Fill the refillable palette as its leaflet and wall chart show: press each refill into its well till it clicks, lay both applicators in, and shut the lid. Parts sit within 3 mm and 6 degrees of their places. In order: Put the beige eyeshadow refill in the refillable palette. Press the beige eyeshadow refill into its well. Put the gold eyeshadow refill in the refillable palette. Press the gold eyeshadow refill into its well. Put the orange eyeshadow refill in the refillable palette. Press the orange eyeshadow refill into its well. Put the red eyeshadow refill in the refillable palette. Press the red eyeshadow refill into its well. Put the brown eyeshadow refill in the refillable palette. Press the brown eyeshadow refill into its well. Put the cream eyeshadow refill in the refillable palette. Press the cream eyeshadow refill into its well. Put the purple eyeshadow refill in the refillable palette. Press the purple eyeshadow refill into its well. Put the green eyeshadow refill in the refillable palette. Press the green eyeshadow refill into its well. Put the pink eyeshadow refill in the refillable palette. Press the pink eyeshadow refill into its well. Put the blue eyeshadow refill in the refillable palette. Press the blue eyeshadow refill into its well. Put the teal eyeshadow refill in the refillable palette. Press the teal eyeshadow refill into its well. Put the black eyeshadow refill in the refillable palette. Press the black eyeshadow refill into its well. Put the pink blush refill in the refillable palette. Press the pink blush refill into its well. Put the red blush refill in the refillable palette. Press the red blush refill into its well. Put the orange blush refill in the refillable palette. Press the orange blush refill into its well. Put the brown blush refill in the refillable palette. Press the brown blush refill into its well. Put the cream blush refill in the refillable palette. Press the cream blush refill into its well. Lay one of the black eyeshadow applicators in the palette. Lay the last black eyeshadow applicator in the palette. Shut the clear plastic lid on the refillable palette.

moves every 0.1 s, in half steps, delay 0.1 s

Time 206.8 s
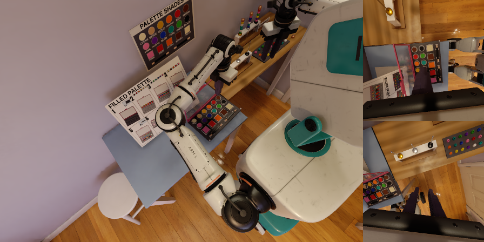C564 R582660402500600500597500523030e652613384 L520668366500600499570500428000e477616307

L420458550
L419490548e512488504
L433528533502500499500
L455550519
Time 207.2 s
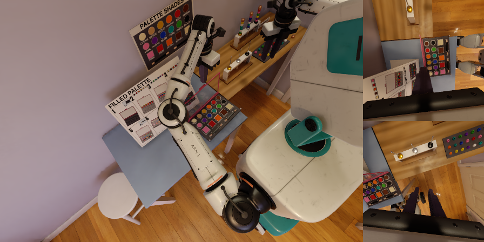C564 R582660402500600500597500523030e652613384 L504659376500600499570499428000e480611308

L476556504
L494546495
L501526494
hold
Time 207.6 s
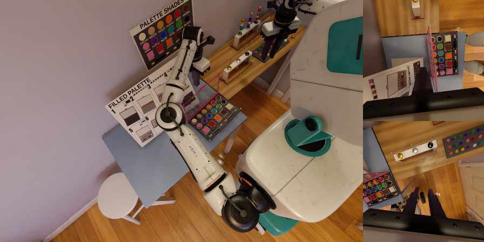C564 R582660402500600500597500523030e652613384 L497669377500600500569499428000e477617307

hold
L507502493
L516504484501500502500
L523506477
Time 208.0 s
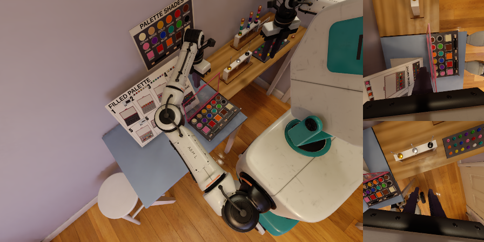C564 R582660402500600500597500523030e652613384 L498670377500600500570500428000e476617306

L529506471
L534506465
L540508459e483500485
L541512457
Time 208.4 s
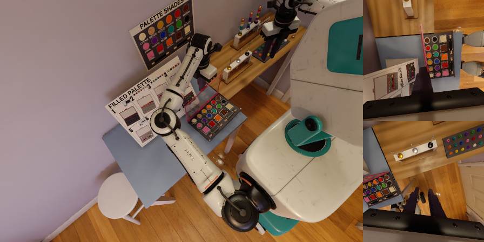C564 R582660402500600500597500523030e652613384 L504671370499600501569501428000e472618304

L541516457499500498500
L540522459
L538528460
L536532461
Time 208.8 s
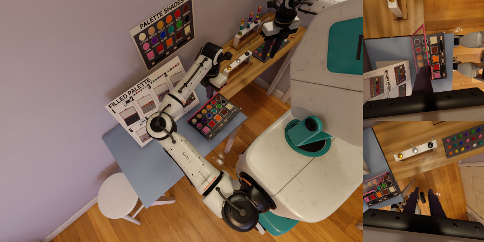C564 R582660402500600500597500523030e652613384 L513675361499600501570501428000e469620301

L534536465
L531540467
L529546468
L527550472e496518498
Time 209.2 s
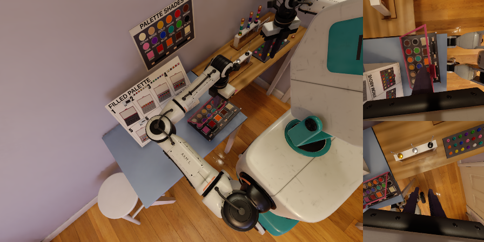C564 R582660402500600500597500523030e652613384 L521683353500600501570501428000e468624301

L525550476
L520550479
L516548484
L511542488
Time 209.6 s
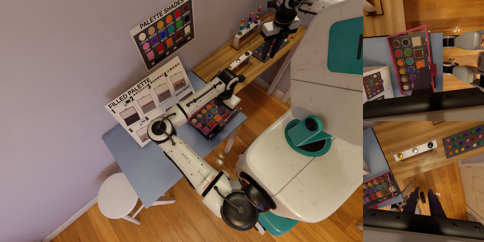C564 R582660402500600500597500523030e652613384 L526694348499600501570501428000e467629301

L507536493
L504530495
L502524496
L502520496
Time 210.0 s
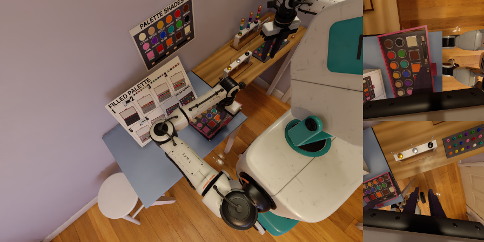C564 R582660402500600500597500523030e652613384 L528703346500600500570500428000e468634301

L502516499
L502514499
L502510499
L500508500
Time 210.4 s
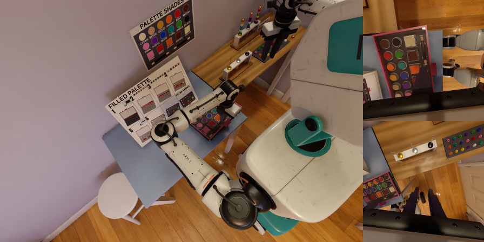C564 R582660402500600500597500523030e652613384 L528706345500600500570500428000e468636301

L500506500
L500504500
L500504500
hold
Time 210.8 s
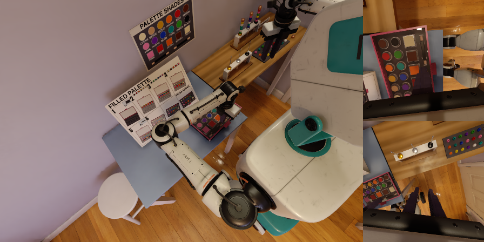C564 R582660402500600500597500523030e652613384 L528707345500600500570500428000e468637301

L500502500
L500502500
L500504500
L500504500
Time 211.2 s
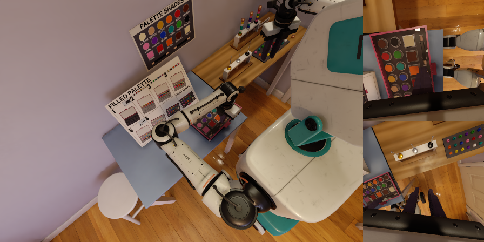C564 R582660402500600500597500523030e652613384 L528708345500600500570500428000e468637301

hold
L500502500
L500504500
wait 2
L504484502
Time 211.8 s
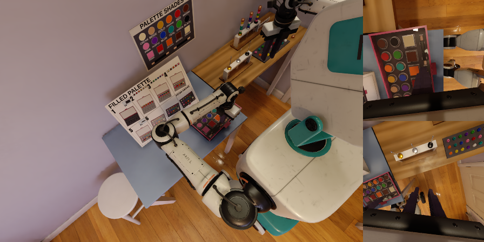C564 R582660402500600500597500523030e652613384 L528708345500600500570500428000e468637301

L505462504500500500540
L497434499500500500540
L487416492500500500540
Re500500500 L477408487500500500540e482446484
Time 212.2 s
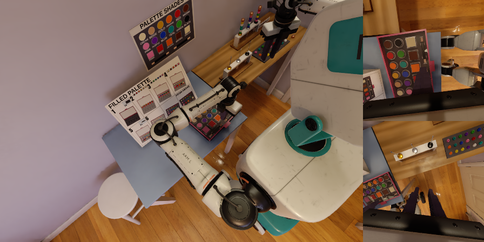C564 R582660402500600500597500523030e652613384 L528698345500600500570500428008e468634301

L470408481500500500540
L468414481500500500540
L472426483498500501531
L479444487
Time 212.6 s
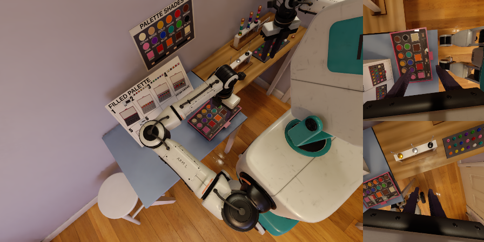C564 R582660402500600500597500523030e652613384 L522679341500600501569501428088e463623296

L487462495
L493480497
hold
hold
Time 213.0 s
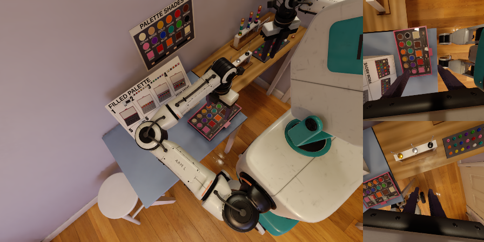C564 R582660402500600500597500523030e652613384 L519671340499600501570501428090e462618294

hold
hold
hold
hold
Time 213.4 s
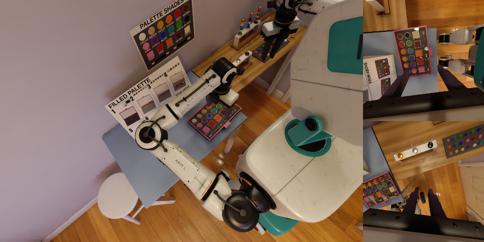C564 R582660402500600500597500523030e652613384 L519671340499600500570501428090e462618294

hold
hold
hold
hold
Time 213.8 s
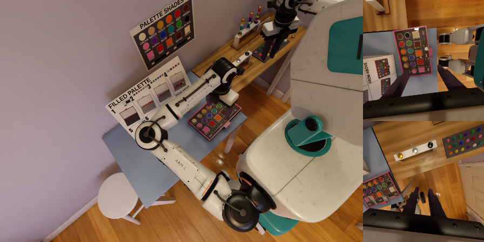C564 R582660402500600500597500523030e652613384 L519671340499600500570501428090e462618294

done
